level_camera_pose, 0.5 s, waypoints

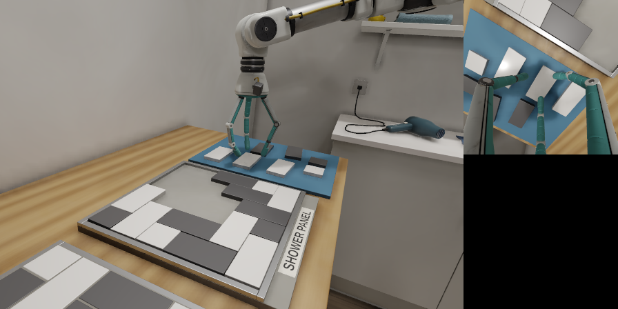R 70 251 704, 8 100 -4, -91 8 41, 62, tips 0 -38 200, 33 18 199, -32 19 199. Base. Camera 303, 3 36 93, 100 -8 0
R518563426508600496409508541062t500500500i500500500m500500500 B500500500

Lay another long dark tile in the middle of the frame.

R525561448508600496409508541076t500493500i505504501m494504501
